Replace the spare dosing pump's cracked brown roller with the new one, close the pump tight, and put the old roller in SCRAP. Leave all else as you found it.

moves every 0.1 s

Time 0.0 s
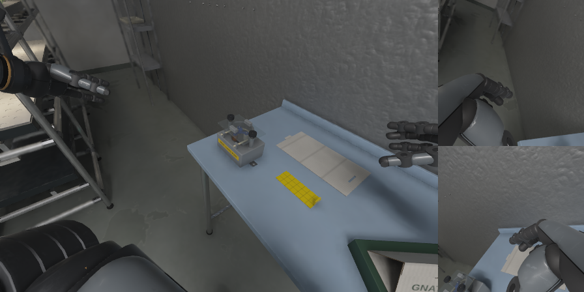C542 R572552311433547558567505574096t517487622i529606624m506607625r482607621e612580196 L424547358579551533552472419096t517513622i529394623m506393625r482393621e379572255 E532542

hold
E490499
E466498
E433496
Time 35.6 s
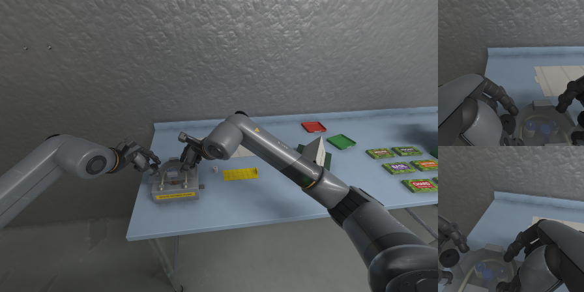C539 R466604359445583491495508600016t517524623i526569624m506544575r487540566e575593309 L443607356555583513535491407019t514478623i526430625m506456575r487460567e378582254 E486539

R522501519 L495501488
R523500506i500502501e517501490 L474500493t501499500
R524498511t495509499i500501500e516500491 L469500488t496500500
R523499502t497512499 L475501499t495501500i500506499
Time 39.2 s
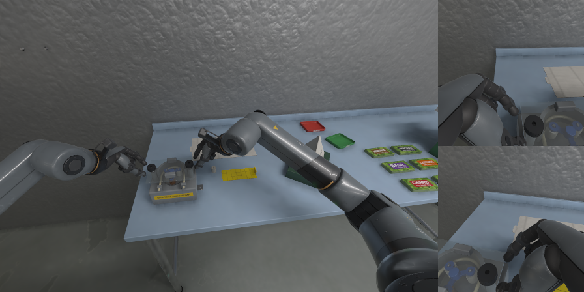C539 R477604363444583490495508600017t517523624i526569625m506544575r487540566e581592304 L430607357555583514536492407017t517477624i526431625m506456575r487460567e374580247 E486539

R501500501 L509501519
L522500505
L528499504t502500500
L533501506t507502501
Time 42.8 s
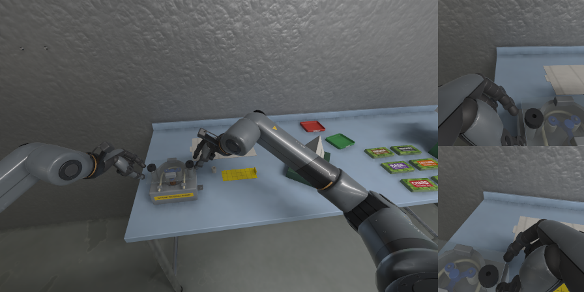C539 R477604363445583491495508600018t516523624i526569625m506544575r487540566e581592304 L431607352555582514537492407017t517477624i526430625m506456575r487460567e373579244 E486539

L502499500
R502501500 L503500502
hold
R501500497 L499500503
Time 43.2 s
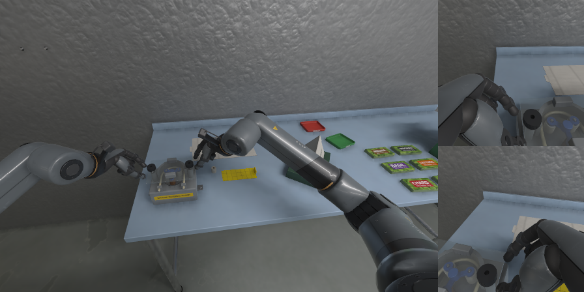C539 R477604362445583491495508600018t516523624i526569625m506544575r487540566e581592304 L431607352555583514537492407017t517477624i526430625m506456575r487460567e373579244 E486539

R503499485500499500500 L497500515500501500500
R504499474 L498500526
R493500482 L510500518
R480500497 L522500505
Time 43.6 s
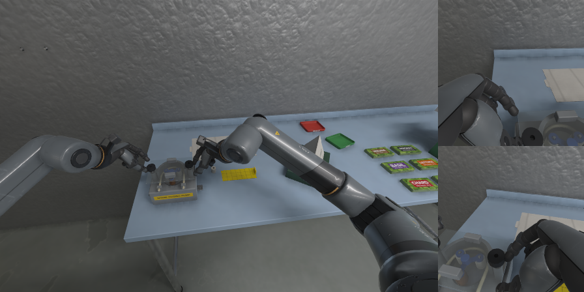C539 R476604356445583491495508600019t516523624i526572625m506544575r487540566e583593302 L432607360554583513536492407016t512476623i526430625m506456575r487460567e375580251 E486539

R477499505 L527500505500499500500
R483501506 L532502506t508503501
R497501507500501501500i499494499 L534503488t513503502
Ri500499500 L532504469t518504503e495506483
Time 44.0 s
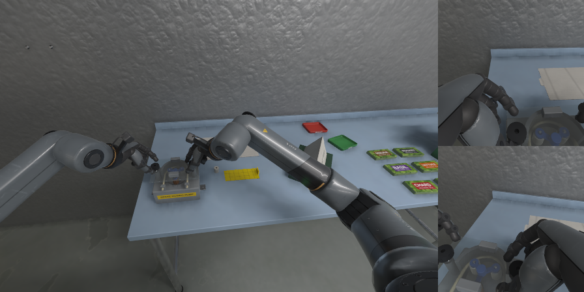C539 R471604358445583491495508600018t516523624i526570625m506544575r487540566e580593307 L440606359555583513536491407016t504476621i526430625m506456575r487460567e379580255 E486539

R510500503 L515504477501499500500t520502503
L485500492t503500500
R494500498 L468501492t497499500
R490500498500499499500e494503501 L466501490
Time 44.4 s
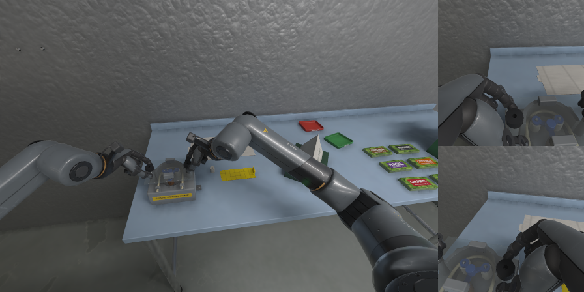C539 R470604358444582491495508600017t517523624i526569625m506544575r487540566e578593305 L435607351555583514536492407020t519478624i526425626m506456575r487460567e374580246 E486539

R494499499 L474501508t497499500
R500499499 L489499531
R503501501 L509499527
R504502503 L524500510
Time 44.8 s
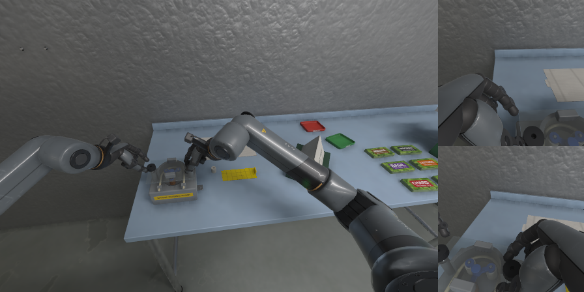C539 R469604358445583490495508600017t517523624i526569625m506544575r487540566e576593306 L431607359555583514536491407017t516477624i526430625m506456575r487460567e375580250 E486539

L523500495
R502499499500501500500 L521502489t507500501
R507500502500506501500 L511502494500505500500t507497500
R509500504500510501500 L501501498500510500500t504496500
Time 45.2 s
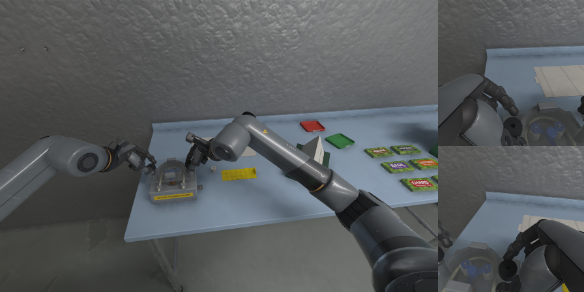C539 R471604358444582493499508600017t517523624i526569625m506544575r487540566e577593306 L438607357555583512533492406018t517478624i526430625m506456575r487460567e375580252 E486539

R504500502500507500500 L495501499500507500500t501499500
R498499499 L495500498t499499500
hold
R500500500t501503500i500497500 Lt499497500i500503500
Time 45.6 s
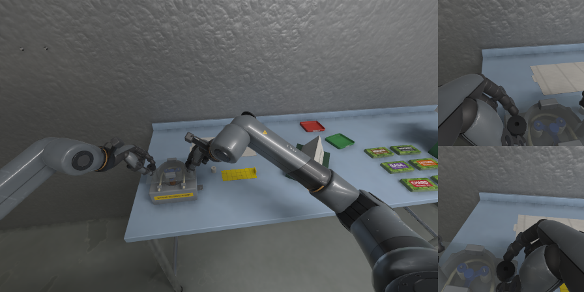C539 R472604359444582496505508600017t517523624i526569625m506544575r487540566e577593306 L437607356556583509527492404017t517477624i526431625m506456575r487460567e375580251 E486539

Rt500505500i499495500 L501500500t499495500i499505500
Lt500495500
Rt500504500i500496500 Lt500496499i500503499
Rt501506499i500493498 Lt501484495i499514495m500500498r500499498
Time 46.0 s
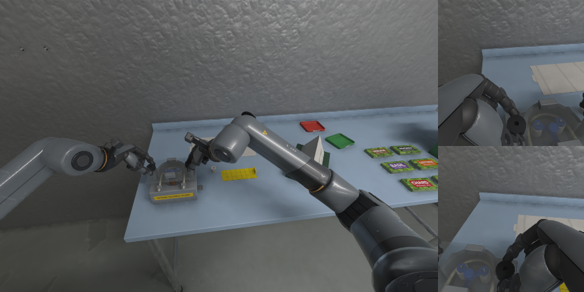C539 R472604359444582496505508600011t516527624i525566625m506544575r487540566e577593306 L437607356556583509527492404012t517474624i525435625m506456575r487460567e375580251 E486539

Rt502519494i498480492m500500498r500500498 Lt503473491i498524490m500500497r500500497
R500500500500499500500t504531488i498469485m500500497r500500497 L500499501500499500500t504466486i497529485
R499499501500492500500t504528489i498472487 L499498500500492500500t506465485i498530484m500500497r500500497
R500497502499486500500t505527490m500500497r500500497 L499497499500485500500t508464484i498530484m500500497r500500497
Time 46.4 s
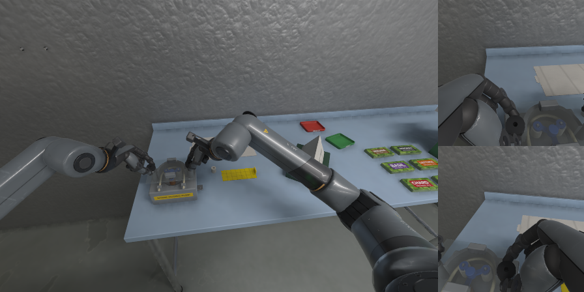C539 R471604359444583491497508600007t514530623i525563624m506544572r487540564e578593306 L437607355555583512534491407007t512471623i525439623m506456571r487460563e375580250 E486539

R500493503499484500500t507526491i498474489m500500497r500500497 L499492499501483500500t509466486i497529486m500500497
R500490503500486500500t507523492i498475490m500500497 L498489499501485500500t510469488i498527487m500500497r500500497e500497502
R500492502501492500500t507521493i498478492m500500497r500500497 L498491500500491500500t511472490i498524489m500500497
Rt506518494i498482493m500500497 Lt511477493i499519492m500500497r500500497
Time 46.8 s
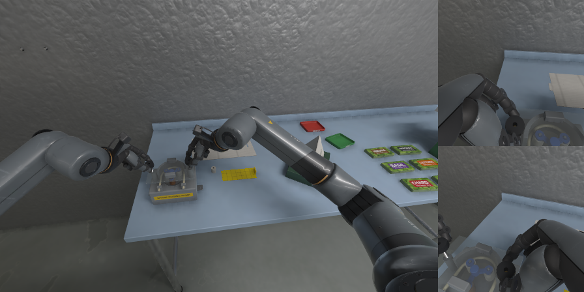C539 R471600359447583483480508598008t515529623i525563625m506544568r487541560e578591307 L437604355552582522550491414007t512471623i525439624m506456567r487460560e374578251 E486539

Rt506514496i499486495m500500497r500501497 Lt510482495i499515495m500500497r500499497
Rt504510497i499489496m500500497r500501497 Lt509485496i499512496m500500497
Rt504509498i499491497m500500497 Lt506487497i499511497
Rr500501498 Lt504489497i499510496m500499498r500499499
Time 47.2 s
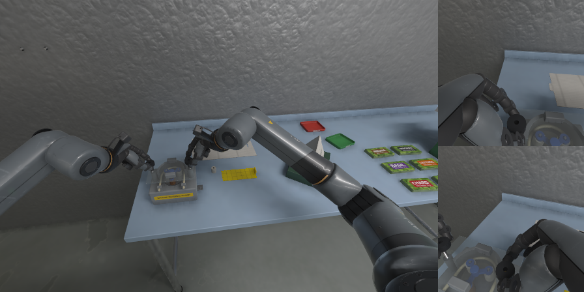C539 R471600359446583483480508598010t517528623i525563625m506544564r487542557e578591307 L437604355552583522550491414009t518472623i525436625m506456564r487459557e374578251 E486539

R500500499t503514497i499487496m500501499r500501499 Lt503487497i499512496r500498499
R501500499t503519495i499483494 L501500499
Rt502520494i498482493 Lt503482495i499518494
Lt503478493i498521491
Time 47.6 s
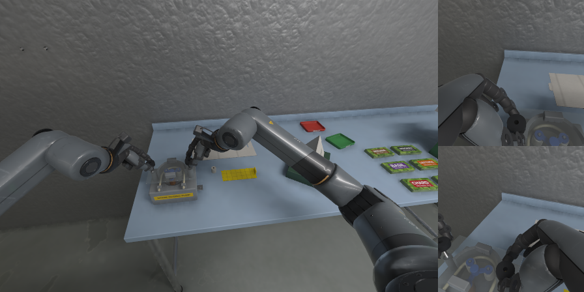C539 R472601359446583483480508598009t516528623i525563625m506545564r486542556e579591307 L437604355552582522550491414010t518472623i525436625m506455563r486457556e374578251 E486539

R500500500t503518495i498482494 Lt503477493i498522491
Lt504478494i498521492
R501496498t505516495i499484494m500500499 L499496498t505479494i498519493
R504489495t505516496i499485495e501499500 L497489495
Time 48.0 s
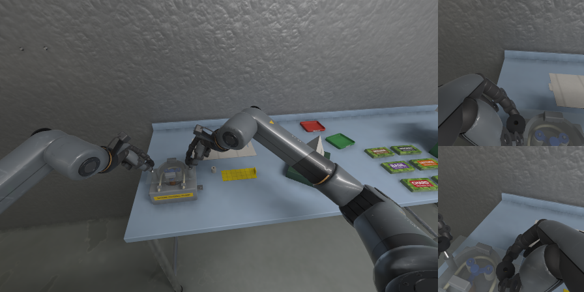C539 R472600359446583483480508598009t516528623i525563625m506545564r486542556e579590307 L437603355552583522550491414008t515471623i525437625m506455563r486457556e374578250 E486539

R512487487t504513497i499487496e510499495 L492488484500501501500t506483495i499517494
R523492473500501500500i499488496e524499484 L484494468500502501500t505485496i498515495
R529504466t503512497e532502474 L480505461500503500500t505487497i499513496
R528518467500501500500t503511497i499489496 L482519462500503500500t504488497i499512496
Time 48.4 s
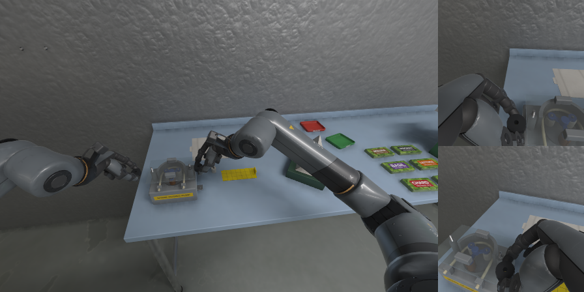C539 R482599348446583484482507598010t517528624i525563625m506545563r486542556e588590300 L429602342552583521548492412009t517471624i525436625m506455563r486457556e369573238 E486539

R520533477i499490497 L487533474500502500500t504489497
R510545490 L493544490t503490497i499511496
R503551499499500499500t502514496i499488496e504515480 L497550499i499510497
R500553501t502515496i499486495 L499551502t502488497i499512496
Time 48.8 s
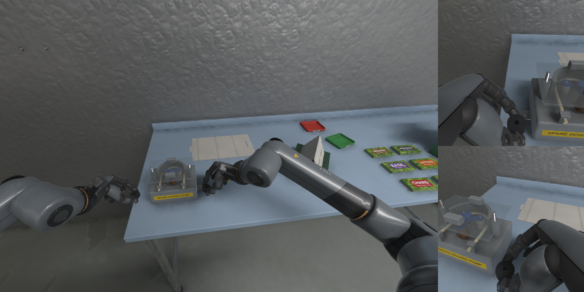C539 R486618343447583484483508598010t517528623i525563625m506545563r486542556e595595288 L427621336552583520546492412010t518472623i525436625m506455563r486457556e369575227 E486539

R500546499 L500545501t503483495i499516494
R501535498 L501535499t503480494i498519493
R501524499t503515496i499486495 L500524499500500500500
R500517500i499485495 L500516501t504479494i498520493
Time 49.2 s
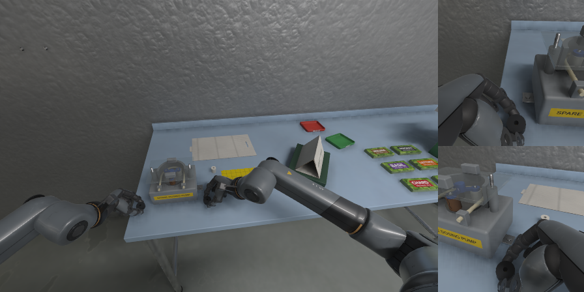C539 R486632343446583484483508598010t516528623i525563625m506545563r486542556e595599284 L427635336553583520546492412009t516472623i525437624m506455563r486457556e371582227 E486539

R500511500t502508498i500492498 L500510501t502489498i499510497
Rt501500500i500500501 L500504500t501500500i500500499
Rt499499500i500501500 Lt500501500i500499500
Rt499498500i500501499 Lt500502500i500499500
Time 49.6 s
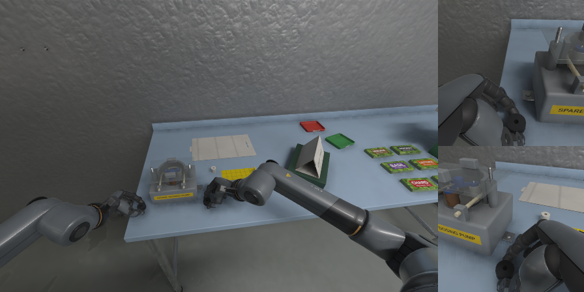C539 R486634343446583484483508598011t517528623i525566626m506545563r486542556e595600284 L427637337553583520546492412011t517472623i525434625m506455563r486457556e371583228 E486539

Rt499497500i500501499 Lt499503500i500499500
Rt499496500i500501499 Lt499504500i500499499
Rt499491500i501507500m500499504r500499504 Lt499509500i501494499m500501504r500502504
Rt499489501i501507500m500498507r500498506 Lt499511501i501493500m500500506r500503506
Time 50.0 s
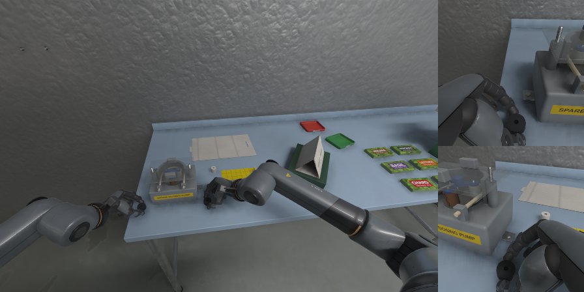C539 R486634343446583484483508598016t518524623i526570625m506544565r487542558e595599284 L427637337553583520546492412015t518475623i526430624m506456565r487458558e371583227 E486539

Rt498489501i500505500m500499508r500498508 Lt498511501i500495501m500500506r500502507
Rt498492500m500500507 Lt497509501m500500506r500501506
Rt498494500m500501505r500500504 Lm500500505r500500505
Lm500501505
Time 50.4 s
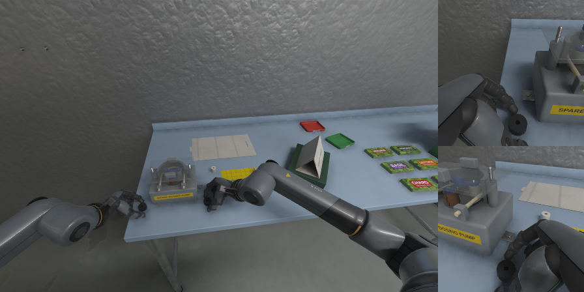C539 R486634343446583484483508598026t517516623i526573625m506544573r487540565e595600284 L427637337553583520546492412025t518483624i526427625m506456572r487460566e371583228 E486539

Rt499500500m500500502r500500502
Rt500509499i500494499r500500501 Lt498502500
Rt501519497i499485496m500500497r500500498 Lt497501500
R500497500t502528494i498477493m500500497r500500497 L500499499t497500499
